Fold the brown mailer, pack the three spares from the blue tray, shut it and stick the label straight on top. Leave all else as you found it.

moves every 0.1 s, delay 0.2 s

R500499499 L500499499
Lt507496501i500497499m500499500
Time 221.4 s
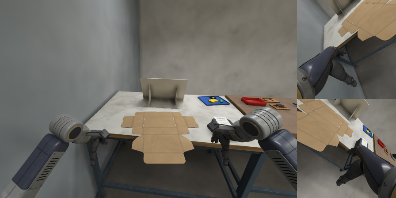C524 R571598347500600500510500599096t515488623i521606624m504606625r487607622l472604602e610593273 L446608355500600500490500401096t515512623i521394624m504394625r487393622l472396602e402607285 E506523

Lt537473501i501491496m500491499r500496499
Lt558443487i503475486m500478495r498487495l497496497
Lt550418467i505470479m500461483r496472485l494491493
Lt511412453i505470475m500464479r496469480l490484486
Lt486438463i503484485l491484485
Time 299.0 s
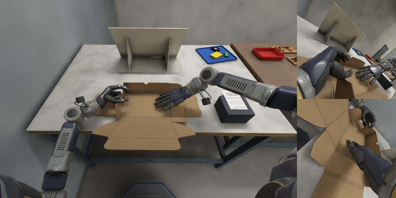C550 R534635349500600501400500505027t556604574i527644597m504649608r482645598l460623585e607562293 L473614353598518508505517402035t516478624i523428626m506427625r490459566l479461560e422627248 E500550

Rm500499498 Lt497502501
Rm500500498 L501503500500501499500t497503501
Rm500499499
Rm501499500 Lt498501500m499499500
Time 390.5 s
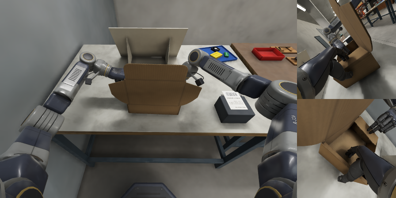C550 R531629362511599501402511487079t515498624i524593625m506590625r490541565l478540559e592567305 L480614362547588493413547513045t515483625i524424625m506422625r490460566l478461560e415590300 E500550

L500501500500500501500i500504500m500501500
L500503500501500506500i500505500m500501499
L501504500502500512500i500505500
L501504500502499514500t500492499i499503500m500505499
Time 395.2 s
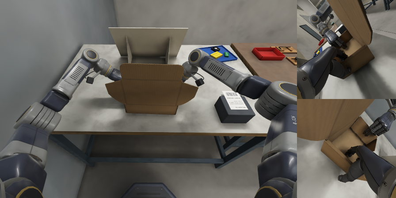C550 R530629362509600501401509486079t515500624i524594625m506596625r490541566l478540559e592568304 L474621364524597497404524513016t516468624i523435625m506437625r490459561l478460556e414587301 E500550

Lt501483494i498511496m499510496
Rm501495501
Rm500495502 L500500499t501481494i498512496m499510496r500499499l500499499
hold
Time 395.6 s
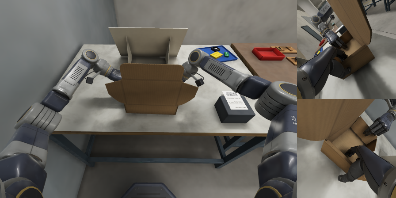C550 R530629362509600501401509487079t515500624i524594625m506595625r490541566l478540559e592568304 L474621364525597497404526513015t516467623i523436625m506437625r490459560l479460554e414588301 E500550

Rm500495502 Lt502479493i499512496m500511495
hold
Lt502478491i499514495m499512494r500500499l500500499
Rm500495501
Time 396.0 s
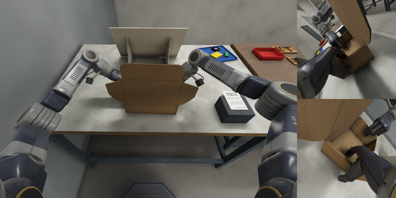C550 R530629362509600501401509487079t515500624i524594625m506595626r490541566l478540559e592568304 L474621364525597497404526513014t515466623i523436625m506438625r490458559l478459554e414588301 E500550

L501500499500500503500t502476490i498515495m499513494e499495501
L501501499501500509500e498489504
L502502499502500513500t502475490i497516495m500514494r500500499l500500499
L501502499502500513500t503474489i497516494
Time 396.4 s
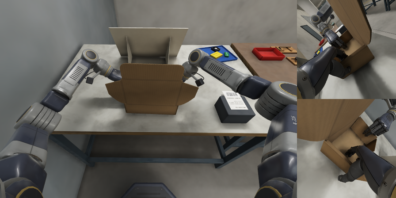C550 R530629362509600501401509486079t515500624i524594625m506594626r490541566l478540559e592568304 L474621363522598497403522513013t516465623i524437625m506438625r490458558l478459553e413585301 E500550

L500502499501500509500
Rm501494500 L499502499501500505500t503473488i498515494m499513494r499499499l501499499
L498502500500500500500t503472487i498515494m499514494
L497501500499500495500
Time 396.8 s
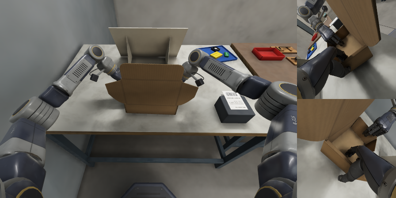C550 R530629362509600501401509486079t515500624i524594625m506595626r490541566l478540559e592568304 L474622364507600499401507513010t515464623i523439624m506440624r490458557l478459552e413583303 E500550

L497501500499500492500
R503504499 L497500500499500491500
L497500500499500491500i497516493m499514492r500500499
Rm500495501 L498499499499500492500
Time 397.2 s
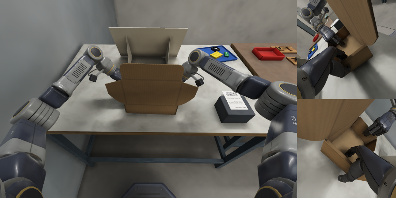C550 R530629362509600501401509487078t515500624i524594625m507594625r490541566l478540559e592568304 L474622363512599498402512513009t515463623i524438624m506440625r489457557l478458551e413584302 E500550

L498499499499500494500
hold
hold
Rm500495502 L501500500500499505500t503479491i499513495m500511494
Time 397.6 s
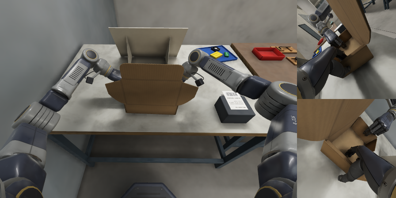C550 R530629362509600501401509487078t515500624i524594625m507594625r490541566l478540559e592568304 L474622363523597497404523514009t515463623i522438624m506440625r490457556l478458551e413587300 E500550

L503500499501499511500t501493498i500504499m500504499
L505501499502500513500t500501500i500499500m500499500
Rm500496501 L505502499502500514500t500502500i499498500m500498500
L505503499502500515500t500502500i499497500m500497500e505485509
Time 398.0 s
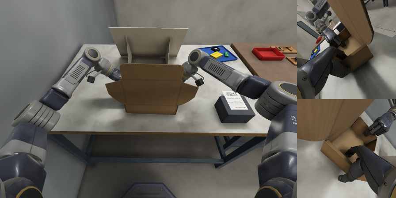C550 R530629362509600501401509487078t515500624i524594625m506593625r490541566l478540559e592568304 L474622363515599498402515513010t515464623i523438624m506439625r490457556l478458551e413585302 E500550

Rm500497501 L504503499502500513500i500498500
L503502499501500508500
Lt500499499
Lt500498499
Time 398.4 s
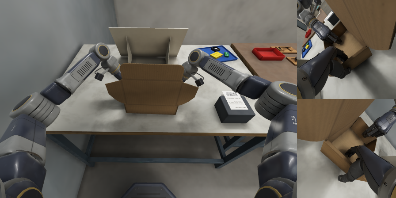C550 R530629362509600501401509486078t515500624i524594625m506593626r490541566l478540559e592568304 L475622363494600501401494513018t515468624i522435625m506436625r490457556l478458551e415580305 E500550

Rm500497500 Lm499500500
Li501500500m500502499r500503510l500503508
Rm500498500 L499501500t502484496i500507499m500508497r500502508l501502506
L498501500t503472489i499513496m500514494r500501503l500501503
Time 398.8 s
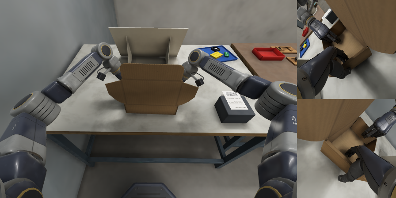C550 R530629362509600501401509486078t515500624i524594625m506593625r490541566l478540559e592568304 L475623363492600501401491513019t515469623i523434625m505436625r490457556l478458551e415579305 E500550

L497502499500500499500t504468486i498515495m500515493r500499498l501499498
Rm500497501 L497503500499500498500t504468485i498514495m500515493
L497502500499499497500r500499498l501499498
L497501499499499495500t503471486r500499498l500500498
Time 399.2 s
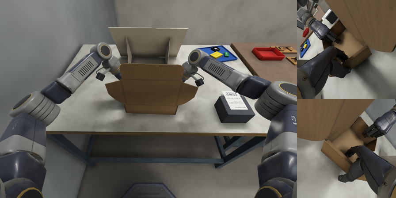C550 R530629362509600501401509487079t515500624i524594625m506594625r490541566l478540559e592568304 L474623364492600502401492514011t516465623i523438624m506439624r490458560l479460555e414579305 E500550

L497501499499500494500i499514495m499515493r500499498l500500498
Rm500497502 L497500499498500493500r500500498l500500498
L498500499498499493500
L498499499498499493500
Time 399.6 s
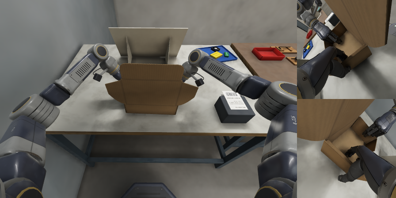C550 R530629362509600501401509486079t515500624i524594625m506594625r490541566l478540559e592568304 L474623364499600501401499514010t516463622i523438624m507439624r490456557l478460553e414581304 E500550

L497499499498500492500r500501499l500499499
Rm500497501 L497499500499500491500
L498499500499499494500
L498499499499499497500
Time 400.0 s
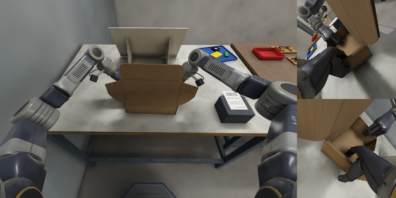C550 R530629362509600501401509486079t515500624i524594625m506594626r490541566l478540559e592568304 L474622364511599499402511514009t516464622i523438624m507440624r490456556l478459551e413584302 E500550

hold
hold
L500501499500499502500
L501503499500499505500
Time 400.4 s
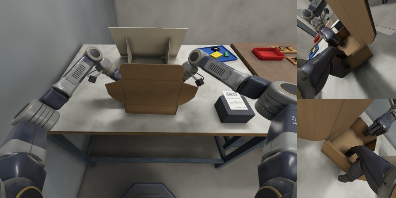C550 R530629362509600501401509486079t515500624i524594625m506594625r490541566l478540559e592568304 L474622363513599499402513514009t516464623i523439624m507440624r490456556l478458551e413585302 E500550

L500505499500500507500
L500506499500500508500
L500507499500500508500
L501508499500499507500e502495503
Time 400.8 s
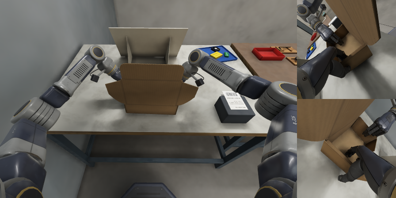C550 R530629362509600501401509487079t515500624i524594625m506594625r490541566l478540559e592568304 L474623364505600500401505514008t516463622i523439624m507440624r490456555l478458551e414583303 E500550

Le501497502
L500507499500500502500
hold
Rm500497500
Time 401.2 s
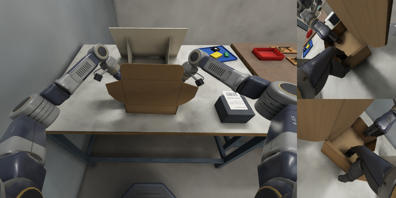C550 R530629362509600501401509487078t515500624i524594625m506594625r490541566l478540559e592568305 L474623364497600501401497513006t516462622i523440623m507442623r490457555l478458551e414581304 E500550

L500507499499500500500
L500505499499500498500
L499502499499500497500
Rm500498501 L499501499498500495500
L499499500498500493500
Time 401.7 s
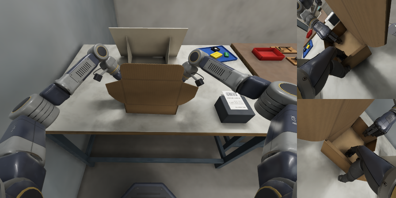C550 R530629362509600501401509487078t515500624i524594625m506594625r490541566l478540559e592568305 L474623364499600501401499513006t516462622i523440623m507442623r490456555l478458551e414581304 E500550

L498499500499500492500
Rm500497502 L497499500499499491500
L497499500498499491500
L498499500498499492500
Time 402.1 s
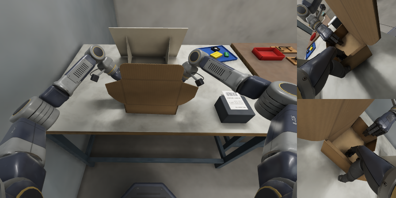C550 R530629362509600501401509486079t515500624i524594625m506594625r490541566l478540559e592568304 L474622364507600500401507514006t516463622i523440624m507442623r490456556l478458551e413583302 E500550

hold
Li498510496m498511495
hold
hold
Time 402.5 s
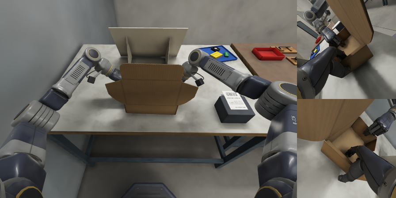C550 R530629362509600501401509486079t515500624i524594625m506594625r490541566l478540559e592568304 L474622364516599499402516514006t516463622i523441624m507442623r490456556l478458551e413586301 E500550

L498499500498499496500
L498498500498499493500
L498498500498499492500t504469485i499514495m500514493
L498498500498499492500
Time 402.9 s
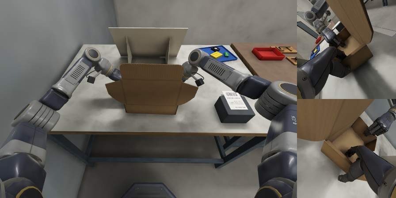C550 R530629362509600501401509486079t515500624i524594625m506594625r490541566l478540559e592568304 L474622364518598498403518514006t516463622i522441624m505442624r490456556l478458551e413586301 E500550

L498498499498499494500
L498498499499499496500
hold
hold
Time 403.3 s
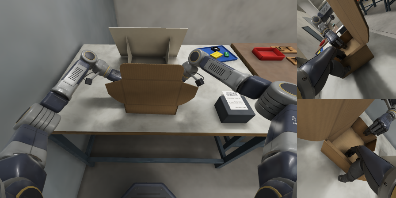C550 R530629362509600501401509486079t515500624i524594625m506594625r490541566l478540559e592568304 L473622363527596497405527513006t516463623i523441624m507443625r490456556l478458551e413588300 E500550

L500499499499500503500t503470486i498513495
Rm500497500 L500500499500500507500t503472487i498512495m498513493
L501501499500499509500t502473488e499490505
L501502499500499510500t502475489m499512494
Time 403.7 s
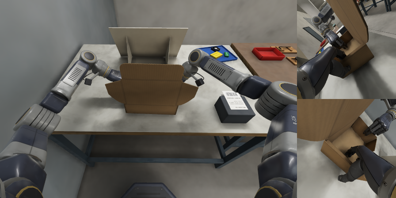C550 R530629362509600501401509486079t515500624i524594625m506594625r490541566l478540559e592568304 L473622363526596497404526513005t516462623i523441624m507443625r490456556l478458551e413588300 E500550

L501505499501500512500t502476489i499511496
L502508499501500513500
L502511499501500512500
Rm500497501 L501514499501500510500t502478490m499510495
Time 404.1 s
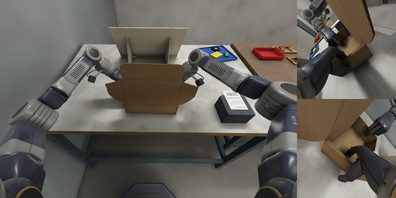C550 R530629362509600501401509487079t515500624i524594625m506594625r490541566l478540559e592568304 L473622364511599499402511513004t516461623i523441624m506443624r490457555l478458551e412584302 E500550

L501516499500500507500i498509497
L500519499499500505500
L500520499
Rm501497502 L499520499
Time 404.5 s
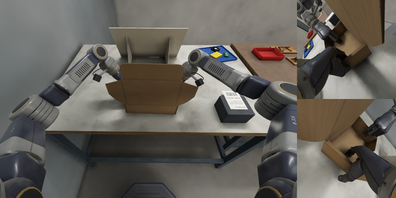C550 R530629362510600502401510487079t515500624i524594625m506594625r490541566l478540559e592568305 L474623364498600502401498513003t516461623i523442624m506444623r490457555l478458551e413581304 E500550

L499520499
hold
hold
Rm502497501 L499522499
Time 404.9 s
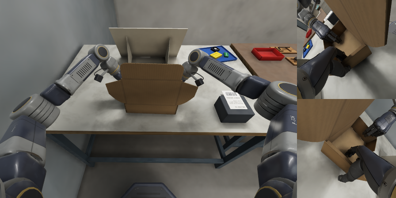C550 R530629363509600502401509487079t515500624i524594625m506594626r490541566l478540559e591568306 L474623365496600503401496513003t516462623i523443624m506445623r490457554l478458551e414581305 E500550

L498524499
L498525499
L498526499
Rm501497500
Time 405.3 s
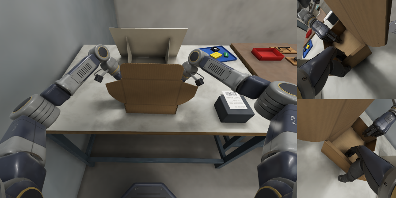C550 R530629363509600502401509487079t515500624i524594625m506594626r490541566l478540559e591568306 L474624365496600504401496514003t517463623i523444624m506445622r490457553l478458551e414581305 E500550

hold
hold
hold
R501497501t500505500i500494500m500494500 L498517499t501487496i499503499m500504499r500500502
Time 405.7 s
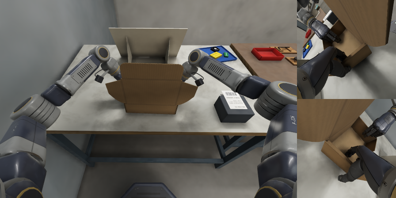C550 R530629363509600502401510487078t515500624i524594625m507594625r490541566l478540559e591568306 L474624365496600504401495514004t517464623i523444623m506446622r490457553l478458551e414582305 E500550

R500488501m500495500 L498511499t500501500i500501500m500501500r500500501
R498481501t500505500i500494500m499495500 L498507499t500502500i500499500m500499500
R497476500t500504500i500498500e499484503 L498503499t500502500i500497500m500497500
R498467498t500511500i500495500m500494499r500500498l501500499e500479502 L498500498t500502500i500495500m500496500e500496501
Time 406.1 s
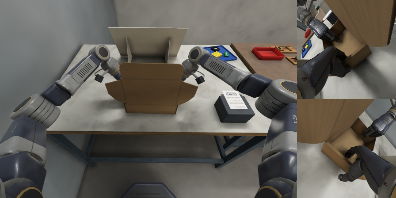C550 R530624362511599501401511487068t515505624i524588625m506588625r490541566l478540559e591565305 L474624364495600502401495514007t517466624i523444624m506445623r490457553l478458551e414581304 E500550

R500460498t500503500i500498500m500498500r500499500l501499500e501480500 L499497498t499508500i501491501m500490501r500501504l500501501
R504459499500502500500t500499500i500500501m500501500e502481500 L499489498t499518500i501482502m500481502r500503508l501503503
R511463500500504501500i500502500r500500501l500500501e506483496 L500479498t499522500i501477501m500478502r500502506l500501504e501495502
R526474502500508504500e515491489 L499467499499500498500i500483500m500482501r500501508l501501503e500487505
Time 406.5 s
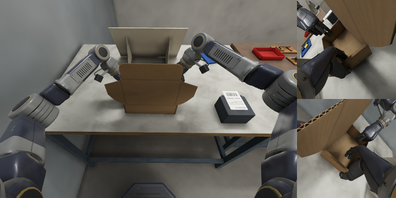C550 R530611362511599501401511487059t515511624i524585625m506584625r490540565l479539559e593559304 L473624363495600501401495513019t516471624i523436624m506438623r490458555l478459551e414581303 E500550

R540486504500513505500e523500483 L497460499499500497500i500491500r500500505l500499504e498482505
R546492505500515506500e525503480 L492460499500498497500m500495500r500500504l501501504e494484501
R544494505501515505500 L486466498500495497500r500500502l501501504e490489497
R538496504501516503500 L473476498500490498500e482493491
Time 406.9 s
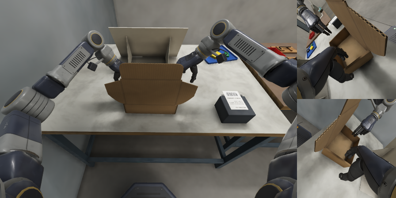C550 R543601363506600500400506502064t515508624i524587625m506587625r490540566l479539559e600554299 L472608363498600500401498513059t515491624i524416625m506417625r490460564l478460556e412575305 E500550

R531498502500517502500 L462487499500485499500r500500501e475498484
R527499501500517501500 L457492499500483500500
R526500500500517500500 L457492498499483500500
R526500500500517499500 L457491498499483500500
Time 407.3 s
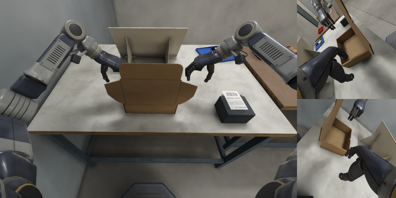C550 R561599365500600500405500530064t515507624i524587625m506587625r490540566l479539560e611555288 L457599363500600501400500492061t515491624i524416625m506416625r490460566l479461559e401572298 E500550

R526500501501517499500 L460492498500484500500
R525499501501517500500e510496485 L476496498500491500500e488496489
R524499500500516500500e508494486 L493499499e496496496
R516500500500510500500 Le501499501
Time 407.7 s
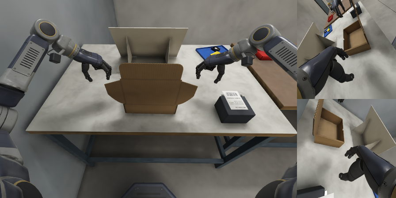C550 R571599366501600500414501551064t515507624i524587625m506587625r490540566l479539560e615554282 L442596363501600500404501471061t515491624i524416625m506416625r490460566l479461559e394573291 E500550

hold
hold
L499499499
hold
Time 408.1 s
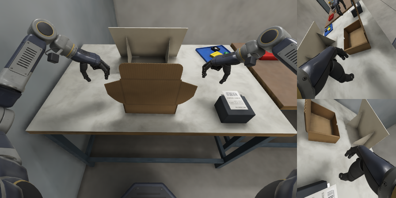C550 R576599366501600500421501561064t515507624i524587625m506587625r490540566l479539560e617553278 L441596363501600500404500471061t515491624i524416625m506416625r490460566l479461559e393572290 E500550

hold
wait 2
L500500498
hold
L500500499500499500500
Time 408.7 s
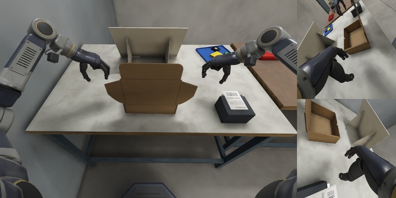C550 R576599366501600500421501561064t515507624i524587625m506587625r490540566l479539560e618553278 L441596363500600500404500471061t515491624i524416625m506416625r490460566l479461559e393571290 E500550

hold
B500497503
B499489512
B499478525
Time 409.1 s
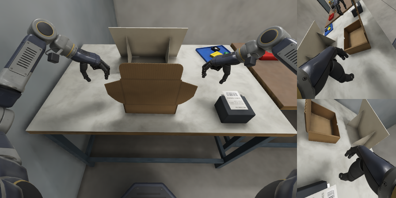C550 R576599366501600500421501561064t515507624i524587625m506587625r490540566l479539560e618553278 L441596363500600500405500470061t515491624i524416625m506416625r490460566l479461559e393572290 E500550

B498467538
B498457550
B499449559
B499442566
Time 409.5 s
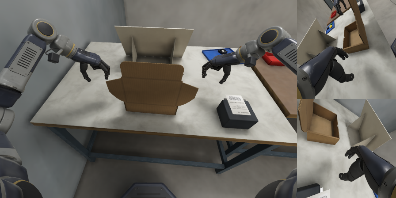C550 R577599366501600500421501561064t515507624i524587625m506587625r490540566l479539560e617553276 L442596363501600500405500470061t515491624i524416625m506416625r490460566l479461559e393571293 E500550

B499438571
B499437573
B499437573
B499439571
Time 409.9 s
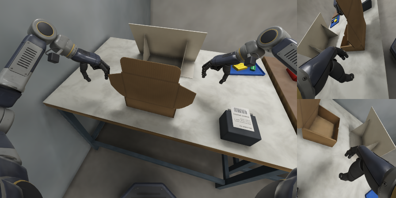C550 R576599367501600500421501561064t515507624i524587625m506587625r490540566l479539560e617553279 L441596363500600500405500470061t515491624i524416625m506416625r490460566l479461559e393572291 E500550

B499443566
B499450557
B499459548
B499469537
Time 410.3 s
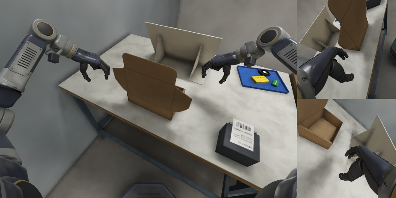C550 R576599367501600500421501561064t515507624i524587625m506587625r490540566l479539560e615553276 L441596363500600500405500470061t515491624i524416625m506416625r490460566l479461559e391572293 E500550

B499479524
B499490511
hold
hold
